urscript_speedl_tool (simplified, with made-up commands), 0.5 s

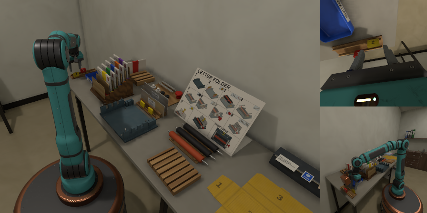R -555 725 1379, -15 97 19, -78 0 -63, 54. Camera 802, 4 59 80, 100 -6 0

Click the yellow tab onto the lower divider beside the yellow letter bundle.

speedl(in_tool([0.014, 0.000, 0.056, 0.00, 0.00, 0.00]), a=5)
rq_move(130)
